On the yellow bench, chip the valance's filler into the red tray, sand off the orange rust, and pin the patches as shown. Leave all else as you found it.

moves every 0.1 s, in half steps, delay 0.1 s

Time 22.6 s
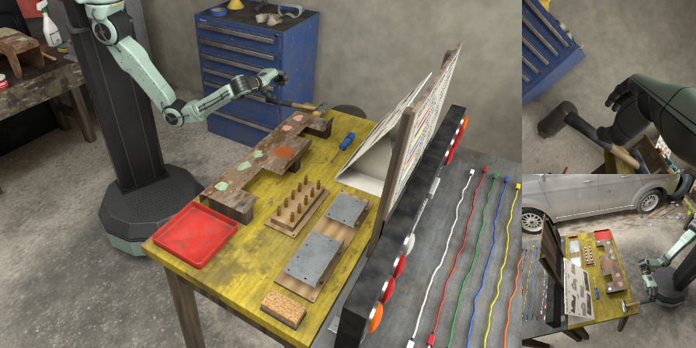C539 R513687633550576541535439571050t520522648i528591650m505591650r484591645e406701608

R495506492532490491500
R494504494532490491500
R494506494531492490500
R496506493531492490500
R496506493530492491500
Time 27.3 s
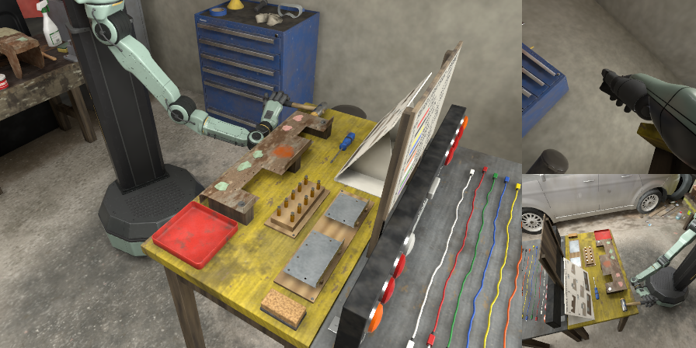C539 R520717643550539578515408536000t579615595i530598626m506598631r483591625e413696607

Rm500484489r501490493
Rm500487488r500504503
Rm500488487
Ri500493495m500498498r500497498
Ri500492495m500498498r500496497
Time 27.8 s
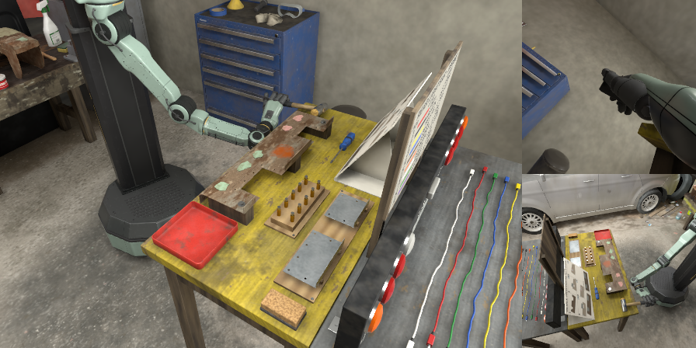C539 R520717643549539578515408537000t580615594i530597625m506575615r483585623e413696607

Ri500493495m500498497r500495497
Ri500494497m500497497r500495497
Ri499493497m500497496r500495496
Ri499493496m500497496r500495496
Rr500496497
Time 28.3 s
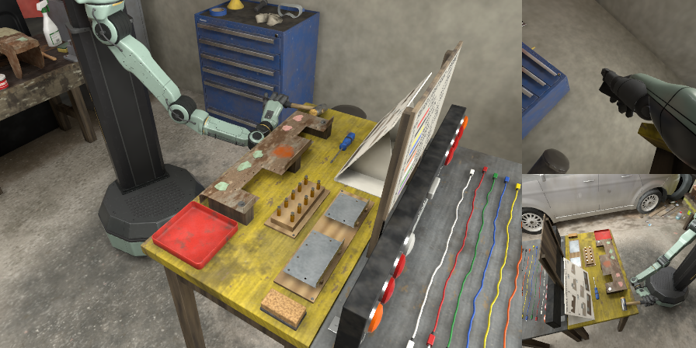C539 R520717643549539578515408537000t580615594i530589621m506573612r483576616e413696607

Rm500498497
Ri500496498m500498497r500498498
Rr501498498
Rm500498497
Rr500498498
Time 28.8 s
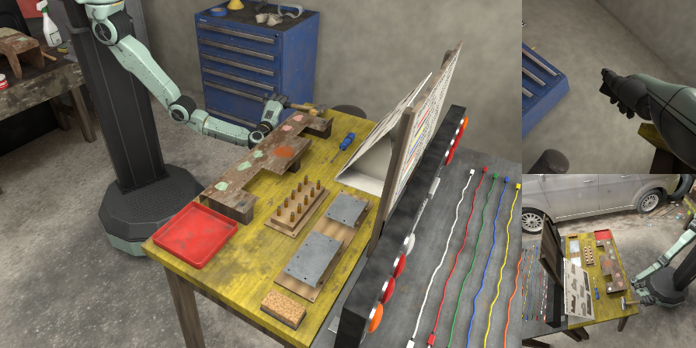C539 R520717643549539578515408537000t581614594i529586620m506570610r484572612e413696607

Ri500497498m501498497r500498498
Ri500497498r500498498
R500500496497504502500i500497498m500498497r500498498
R496498493490504506500i500497498r500498498
R495496492483504511500i500497498m500498497r500498498
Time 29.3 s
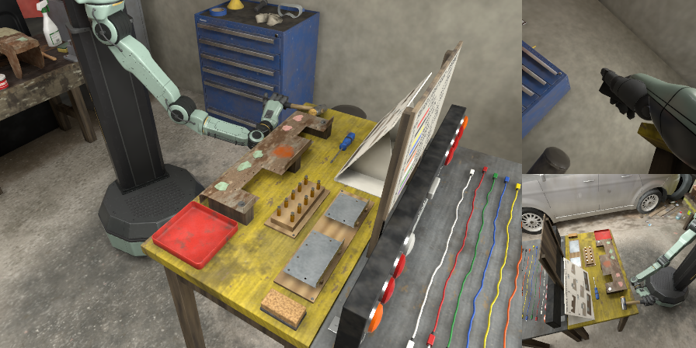C539 R520717643549542577516409539000t581614594i529585619m506569608r484570610e413696607

R495496489479504516500r500498498
R494494487475504516500i500497498m500498497r500498498
R491494487473506517500i500497498r500498498
R491490487471506518500i499497498r500498498
R491488487470504517500m500498497r500498498
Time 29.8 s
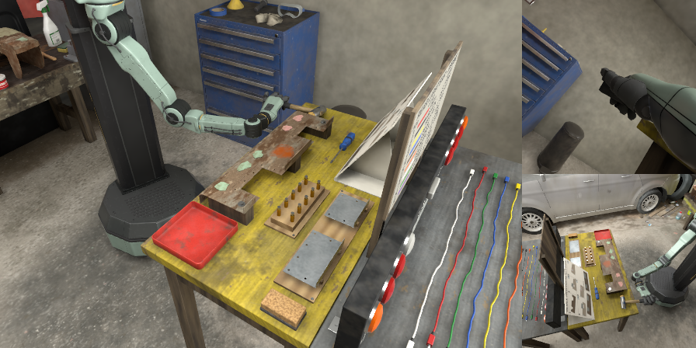C539 R518717640542565563531424558000t582614594i530582618m507567607r484567607e407700608

R492488488470504517500i499497498r500498498
R494484490470504517500i500497498m500498497r500498498
R492480488470504517500r500498498
R492474488470504517500i500497498
R492458488469504515500i500497498r500498497
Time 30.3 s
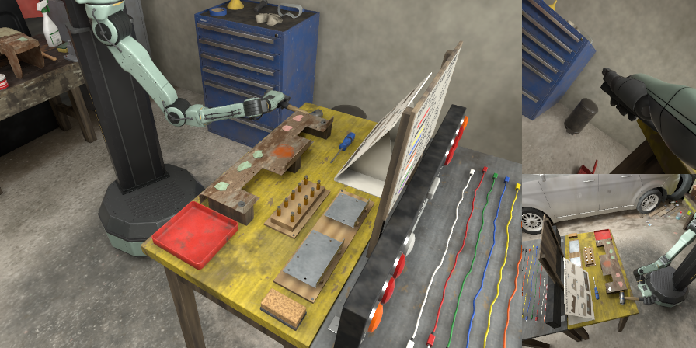C539 R515715636528586542544449574000t579616593i529579616m506565607r484564606e408699609

R491438487468504513500
R492420488470504512500i500497498m500499495
R495408489470504509500m500498494
R498400489472506501500
R498396489475506494500i500497498
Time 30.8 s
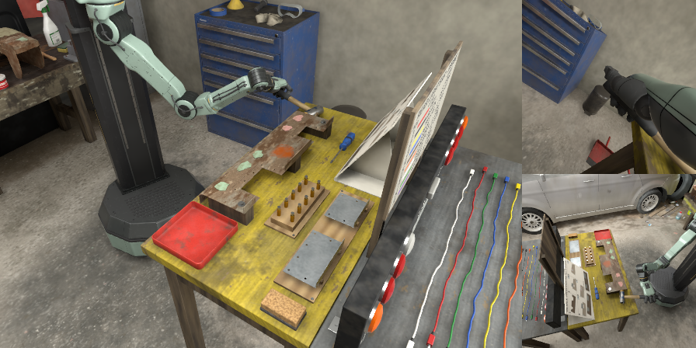C539 R512698633509597524551475582000t582618588i529576615m506566612r481566613e419691609

R496404490476506492500i500497498
R497416495477508493500i500497498
R498438497482508495500i500497498
R498458497487508494500i500498498
R497476495i500498498
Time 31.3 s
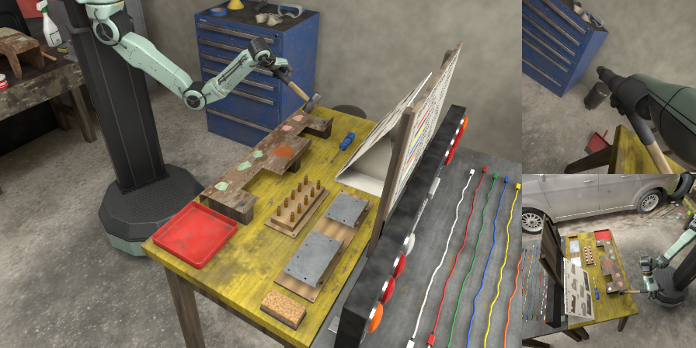C539 R512678631508599514551484584000t591609593i529572612m506567611r481568611e430680608

R496488498490508495500i500498498
Ri500498498
Ri500498498
R499498498i500498498
R509506506487506494500i500498498
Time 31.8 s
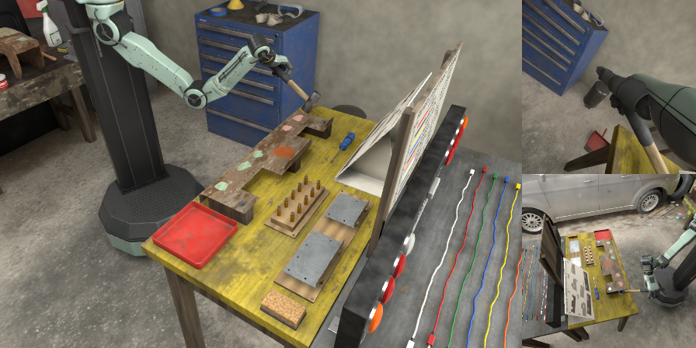C539 R512676631508599512552485584000t591608594i529570609m506568611r481568611e431679608

R521514518481508493500i500498498
R527524523477508493500i500498498
R527532523476506492500i500498498r503495492
R525538520476504492500i500498498
R517544515476502492500i500498498
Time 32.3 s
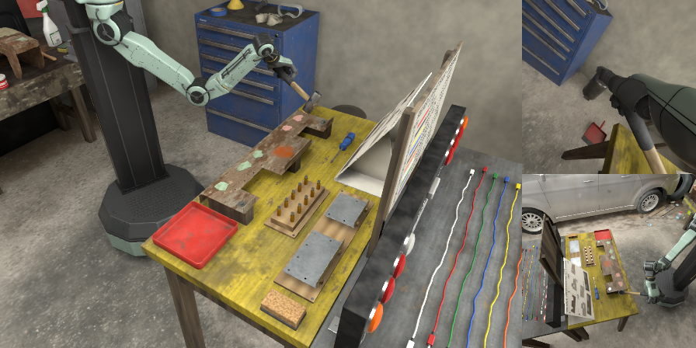C539 R518683635509600500554495584000t591609594i529568607m506565610r482565608e433679614

R512546511476500492500i500498498
R509548506476500492500i500498498
R504548502476500492500
R502548499476500492500i500498498
R502548499477500493500
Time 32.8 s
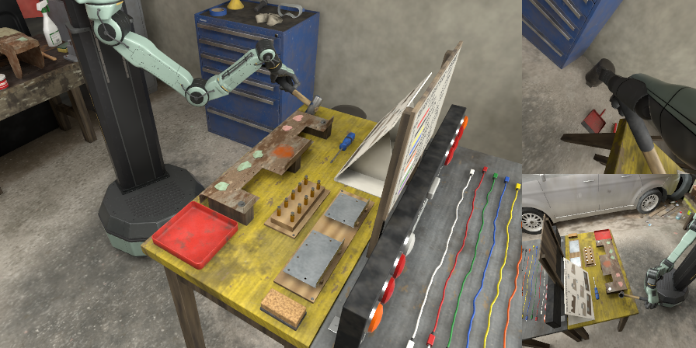C539 R521698636511598482554509584000t591609594i529567606m506565610r483565608e430682620

R501544497479500492500
R500542496481500493500
R501536497481500493500
R499528498484500494500i500498498
R499520498490500495500
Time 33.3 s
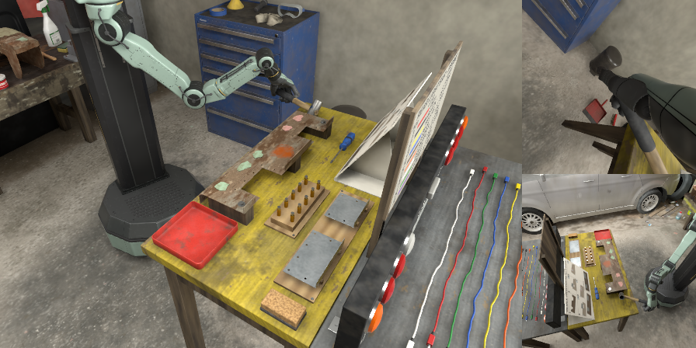C539 R522710635513594469555519582000t591609594i529567605m506564609r483564606e426687624

R499508498i500498498
hold
R498498501i500498498
R498498501
hold
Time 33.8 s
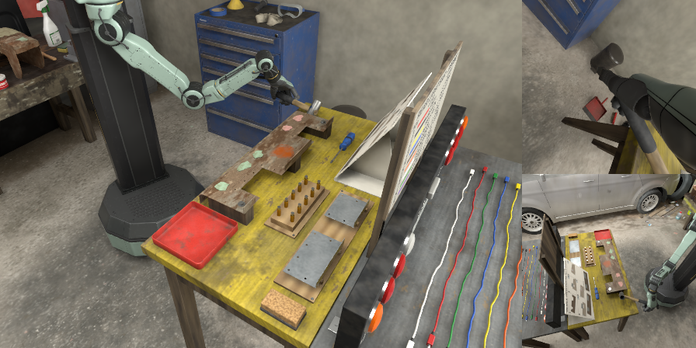C539 R522712634514593467554520581000t589609594i528566605m506564608r483564606e424688625

Ri501498498
R500498500495502496500m500499494
hold
R497498499499500498500m500499496
R497498499i500501499m500503499r501500498
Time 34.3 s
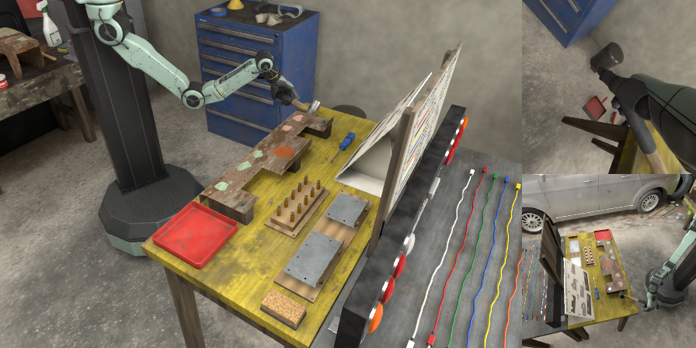C539 R522712634514593467555521581000t589609594i529565605m507564608r483564605e424689625

Ri500507505m500509507r500505503
Ri500517513m500523518r499515513
R500498500t493503501i501530520m500532523r498526519
Rt492504500i504532517m500522515r499533518
Rt496502500i503518508m500516507r501525510
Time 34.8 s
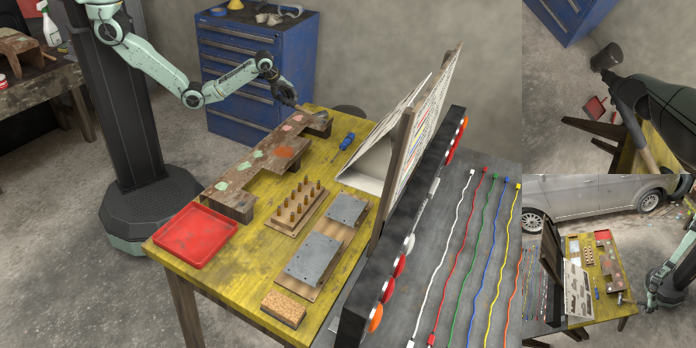C539 R522712634515593466555521581000t581613595i529589623m506591629r482584622e424689625

Rt499501500i501503501m500507502r501507502
Ri499496499r500496499
Rr500493498
Ri500498499
hold
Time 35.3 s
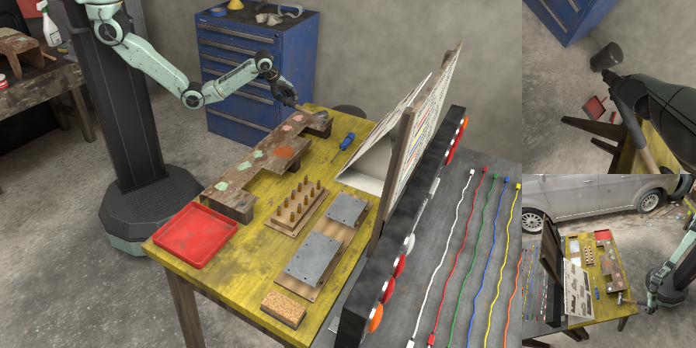C539 R522712634515593466555521581000t579614596i530598626m506601633r483595627e424689625

hold
R502494506505500497500
R501488513513500494500
R504484517522500493500
R506484517528498492500
R507488515531498490500
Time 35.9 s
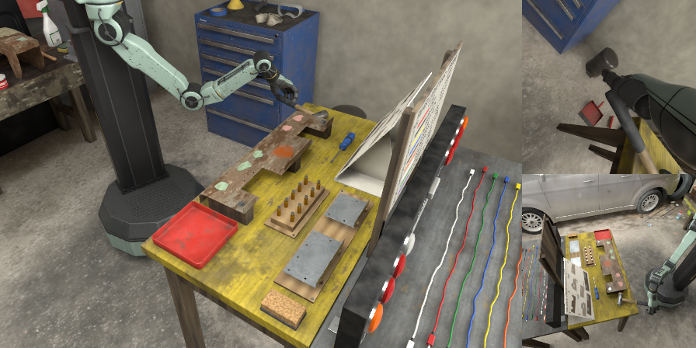C539 R522710637518595475555511582000t579615596i531597626m506601633r483594627e423690624

R508492512533498488500
R507496507533498488500
R509498506534498490500
R508500502536500489500
R507502500535500487500
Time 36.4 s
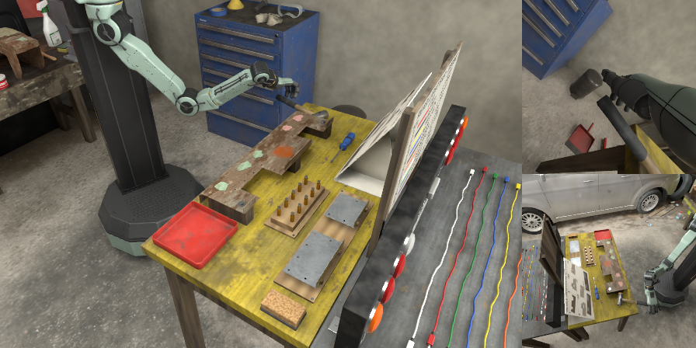C539 R525708642528596505553480582000t579615596i531597626m506601633r483594627e419693618

R507502500535498487500
R509502499535498487500
R509502499533498488500
R509504499533498488500
R509504499535498487500
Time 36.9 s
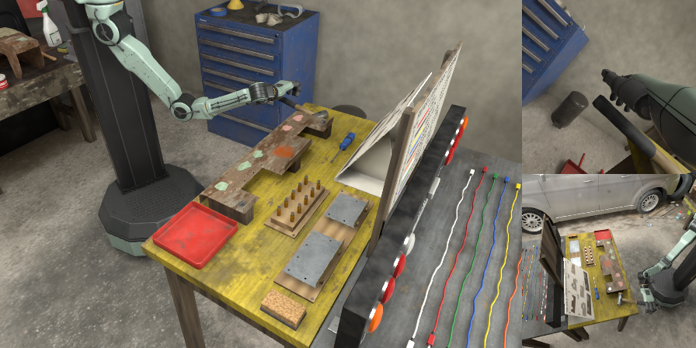C539 R528708643539585536548448571000t579615596i531597626m506601633r483594627e414696613

R509504499535498487500
R509504499534500490500
R511502498534500490500
R509502499531498490500
R507502500527498490500
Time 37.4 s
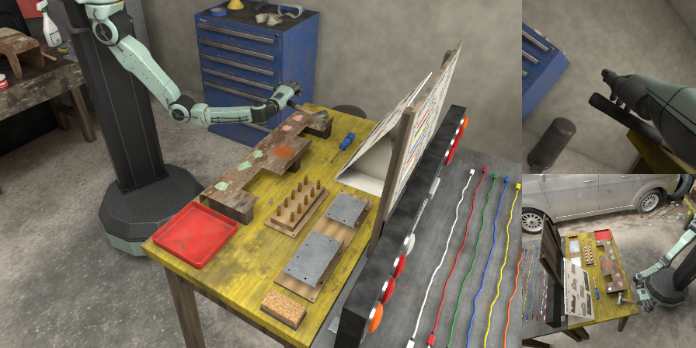C539 R531707644546564562540423549000t579615596i531597626m506601633r483594627e413697610

R506502501519500493500
R504500500511500495500
R503498501506500498500
hold
R498502501500500500500
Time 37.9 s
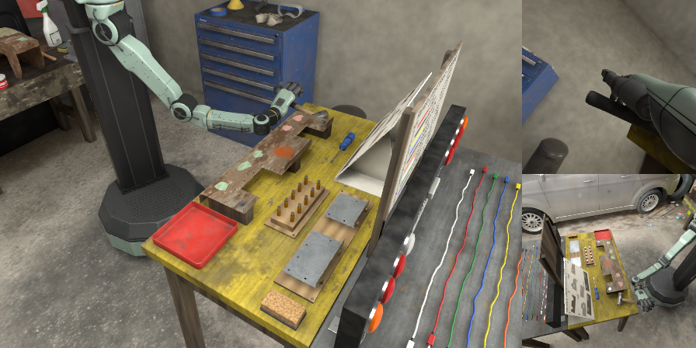C539 R533707644549550571535414536000t579615596i531597626m506601633r483594627e415695609

hold
R500500500
hold
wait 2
R501508502
R505514504499500498500
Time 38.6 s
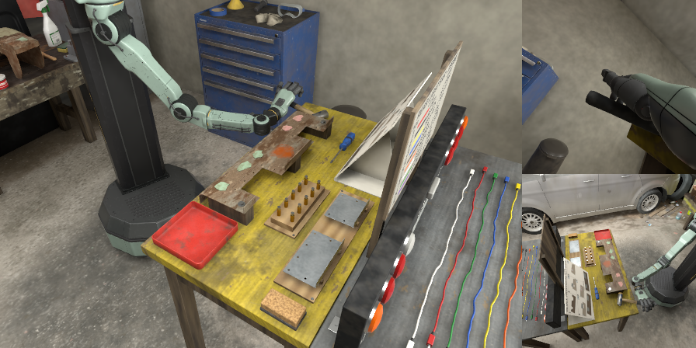C539 R533707644549550571535414536000t579615596i531597626m506601633r483594627e415695609

R506516506
R508516505497502499500
R507514503
R504512502499500498500
hold
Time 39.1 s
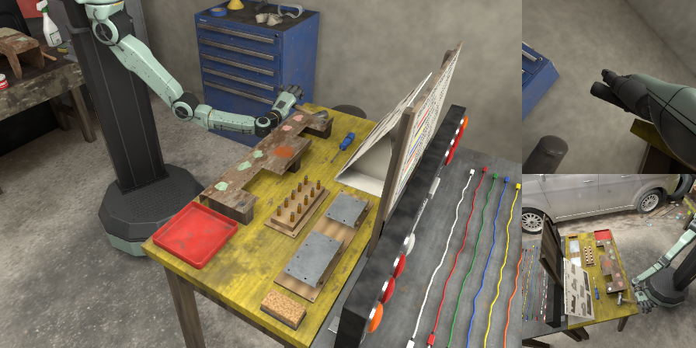C539 R534711645550550570535414537000t579615595i531597626m506601633r483594627e417694610

R501506502
Ri499494498m500493497r500494497
Ri499485492m500483491r501484491
Ri499485491m500483491r501484491
Ri500486490m500485489r501485490
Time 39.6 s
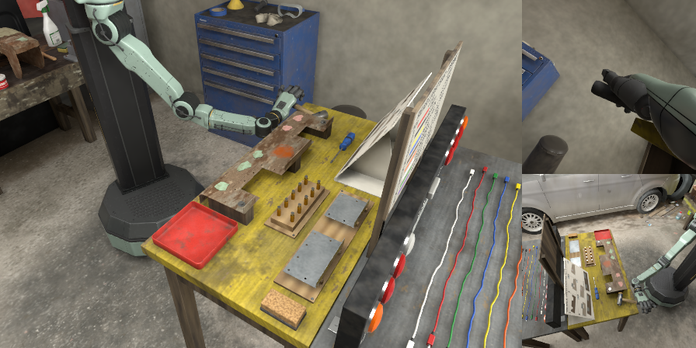C539 R535712646550550570534414537000t579615595i530590623m506593629r483587623e417693610

Ri500488489m500487488r500488488
Ri500489489m500489487r500489488
Ri500491488m500490487r500491487
Ri500493488m500492487r500493487
Ri500496494m500491486r500493487
